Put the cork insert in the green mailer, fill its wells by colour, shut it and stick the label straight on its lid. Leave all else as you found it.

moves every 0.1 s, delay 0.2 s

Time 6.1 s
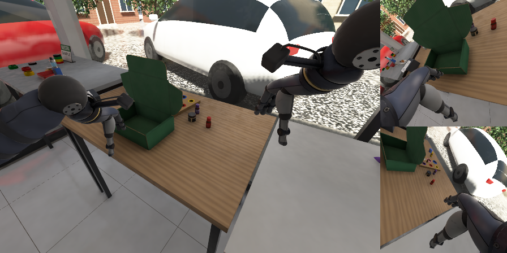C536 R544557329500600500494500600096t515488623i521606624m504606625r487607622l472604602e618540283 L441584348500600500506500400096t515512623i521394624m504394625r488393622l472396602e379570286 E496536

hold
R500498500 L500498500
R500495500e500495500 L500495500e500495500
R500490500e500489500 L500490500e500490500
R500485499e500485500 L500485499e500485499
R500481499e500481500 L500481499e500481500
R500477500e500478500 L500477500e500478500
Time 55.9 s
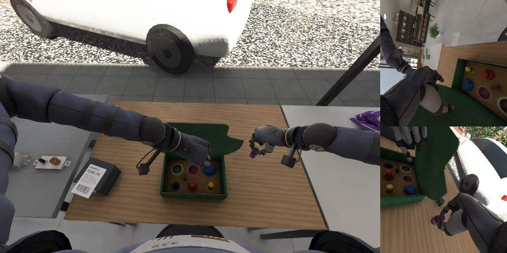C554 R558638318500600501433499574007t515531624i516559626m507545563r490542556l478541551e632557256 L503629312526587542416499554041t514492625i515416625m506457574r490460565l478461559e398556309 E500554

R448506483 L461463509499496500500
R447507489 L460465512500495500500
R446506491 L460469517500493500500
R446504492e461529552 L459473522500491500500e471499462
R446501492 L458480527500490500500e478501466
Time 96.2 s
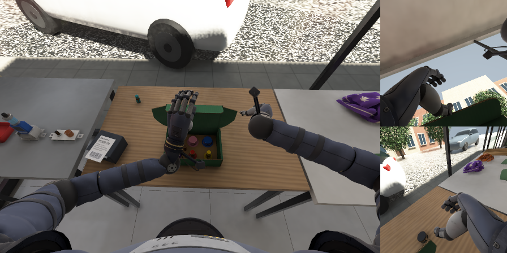C554 R560632363474571566593500536052t515513625i521580625m504581625r488581622l473583609e612593274 L500600346539490592504600509057t514491622i521419625m504419625r488418621l472417610e409618276 E500554

L464496495489495490500e480497484
L468500495488495489500
L474501497488495489500
L477502499487495488500
L477502500487494488500
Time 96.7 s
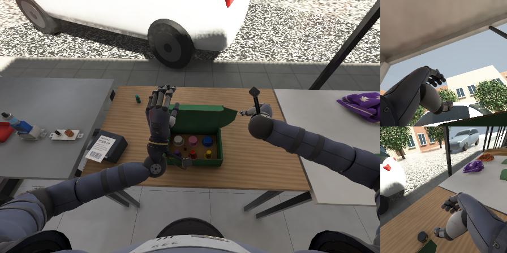C554 R560631363474571566593500536052t515513625i521580625m504581625r488581622l473583609e613593275 L485596346533500595517598494053t515487624i521419625m504419625r488418621l472417610e399616270 E500554

L476503502487494489500
L476503505487495489500
L475504508487495489500
L475505510487495489500
L477507512487494489500e496497499
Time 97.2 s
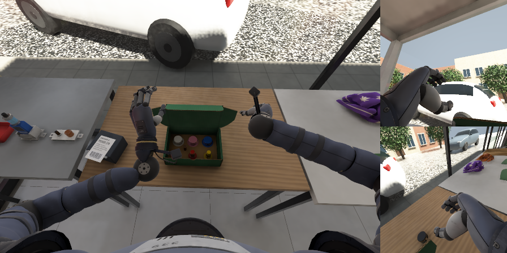C554 R560631363474571566593500536052t515513625i521580625m504581625r488581622l473583609e613593275 L470599347525520595542586471053t515487624i521419625m504419625r488418621l472417610e395617263 E500554

L478508514487494489500
L480512513487495489500
L483515511487495488500
L485517510487494488500
L487519509487494489500
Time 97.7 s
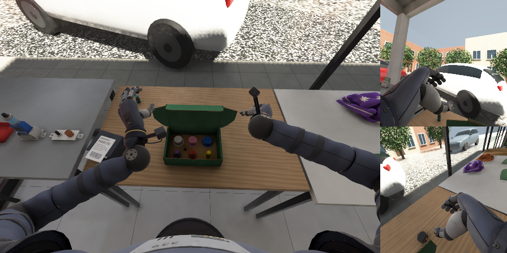C554 R560632363474571566593500536052t515513625i521580625m504581625r488581622l473583609e612593274 L458604353522537590560568458053t515487624i521419625m504419625r488418621l472417610e393616261 E500554

L487521509487495489500e502501502
L487521509487495489500e501500504
L485520511487495489500
L483519512487495489500
L483518514487495489500
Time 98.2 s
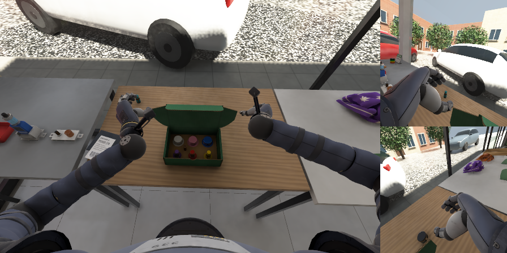C554 R560632363474571566593500536052t515513625i521580625m504581625r488581622l473583609e612593275 L450616359524555580578538450053t515487624i521419625m504419625r488418621l472417610e394617262 E500554

L484517515487495489500
L486518515487495489500
L489518514488495490500
L494511509493497494500
hold
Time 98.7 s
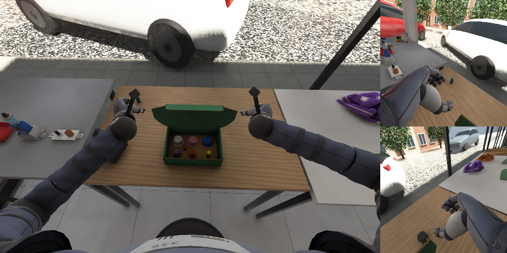C554 R560631363474571566593500536052t515513625i521580625m504581625r488581622l473583609e613593275 L442627367530568567588508452053t515487624i521419625m504419625r488418621l472417610e395616265 E500554

hold
hold
hold
L506505502498499499500e505500505
L511509503496499498500e510502508
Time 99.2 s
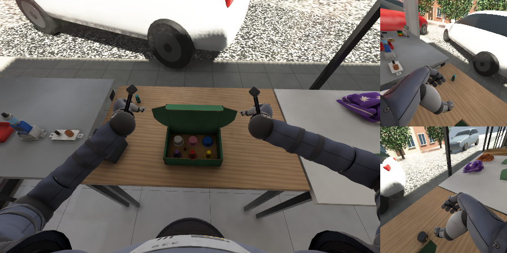C554 R560631363474571566593500536052t515513625i521580625m504581625r488581622l473583609e613593275 L441629368531569565588503454053t515487624i521419625m504419625r488418621l472417610e397617266 E500554

L508507502e507503505
L503502501e503502502
Le501500501
hold
hold
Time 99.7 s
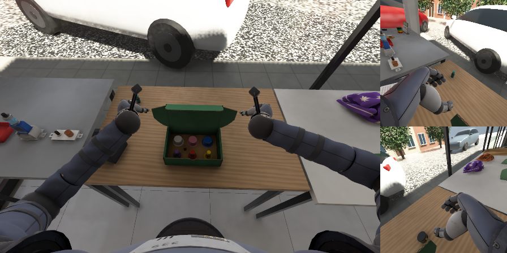C554 R560632363474571566593500536052t515513625i521580625m504581625r488581622l473583609e612593274 L444632369532571563589500454053t515487624i521419625m504419625r488418621l472417610e399617268 E500554

hold
R497500500 L504500499
R493500500 L508500499500499499500
R491500500 L510500499
R491500500 L509500499500500500500
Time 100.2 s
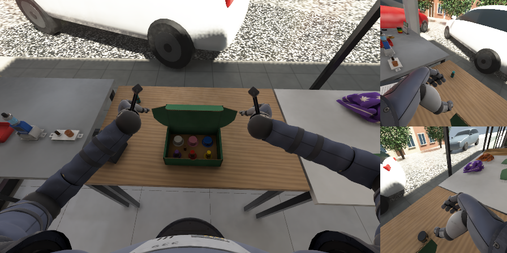C554 R559632363474571566593500536052t515513625i521580625m504581625r488581622l473583609e612594275 L445632369532571563589500454053t515487624i521419625m504419625r488418621l472417610e400618268 E500554

R493500497 L507500496
R495500493 L505500493
R495500490 L504500490
R495500489t500496500e501499500 L504500489t501504500
R494500489t500494500 L505500488t501506500
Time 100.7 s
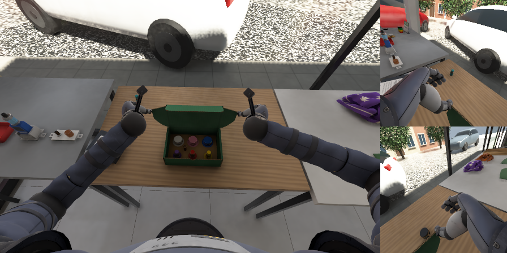C554 R556632361474571566593500536049t515517624i521580625m504581625r488581622l473583609e610596276 L449632366532571563589500455049t514483624i521419625m504419625r488418621l472417610e403619268 E500554

R493500488t500492500 L506500487e498501495
R491500486t501490500 L508500485t502510501e499501495
R488500484t501488500 L511500484t502512501e503503494
R484500484t502486501 L515500483t503514501e507505495
R482501485t502486501 L517501484t503514500e509506497
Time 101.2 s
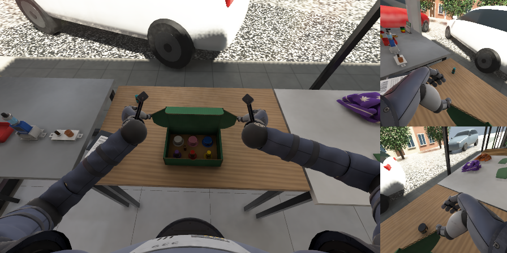C554 R554631355475571566593500536045t514521624i521580625m504581625r488581622l473583609e611596274 L450632360531571563589500455045t513479624i521419625m504419625r488418621l472417610e401620265 E500554

R482501489 L518501488t503511500
R484501493 L516500492
R490500496 L510500496
R496500498t501498499 Lt502502500
Rt500499499 Lt501501500
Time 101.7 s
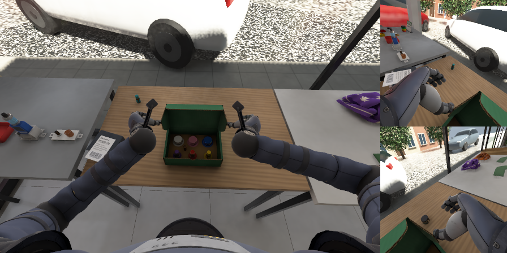C554 R545632348474571566593500536057t516508625i521580625m504581625r488581622l473583609e607600276 L458632353532571563589500455058t515492625i521419625m504419625r488418621l472417610e405623263 E500554

Rt500499500 Lt501500500
Rt500499500 Lt501499500
Rt500500501 Lt501498500
hold
Rt500501500 Lt500499499
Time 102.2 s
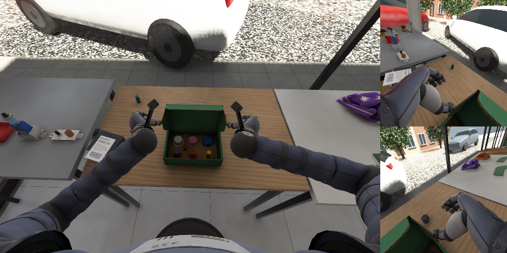C554 R544632348474571566593500536056t516510624i521580625m504581625r488581622l473583609e606601276 L459632353532571563589500455056t516491625i521419625m504419625r488418621l472417610e406623263 E500554

Lt500499499
hold
hold
Rt499499500
R499500501500498500500 L501500500500502500500t500501501
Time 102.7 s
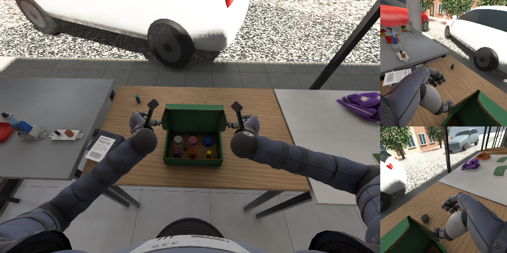C554 R544631348474571566593500536053t516513624i521580625m504581625r488581622l473583609e606600276 L459632353532571563589500455052t516487624i521419625m504419625r488418621l472417610e406623263 E500554

R498500502500495500500 L502500501499505500500
R496499503499491500500 L504500502499509500500t499501501
R494499504498486500500 L505499503499514500500t499502500
R494499505499483500500 L506499504499517500500
R494500505500482500500t502498500e517482494 L506500504499518500500t500503500e477485502
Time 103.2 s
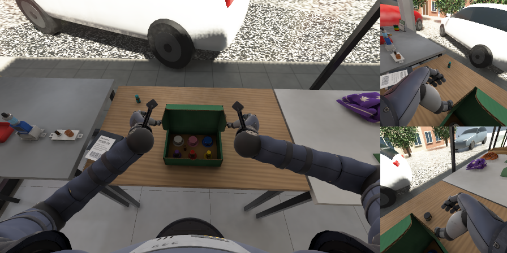C554 R543631349467571562589501546052t514514624i521580625m504581625r488581622l473583609e608599276 L460632353539572558584499446051t515486624i521419625m504419625r488418621l472417610e403622263 E500554

R495500505500482501500 L505500504499518500500t500504500e477483503
R495500505500482501500 L505500504500518499500e479484503
R495500505500482501500t503497500 L505500504500518499500e480484503
R495499505500482501500 L505500505500518499500t501505500
R494499504500482500500 L506499504500518499500
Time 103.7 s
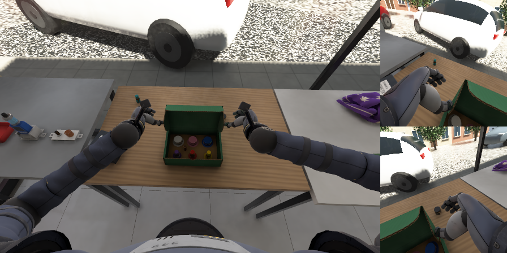C554 R539631351448572547568502573052t514514624i521580625m504581625r488581622l473583609e616590272 L464632355556572541561498420051t514485624i521419625m504419625r488418621l472417610e392614264 E500554

R494500504500482500500t503497500 L506499504500518500500t502505501
R494500504500482501500 L506500504500518500500
R494499504500482501500 L506500503500518499500t503503501
R494500504500482501500 L506500503500517499500t503502500
R494500503500482501500 L506500503500517499500
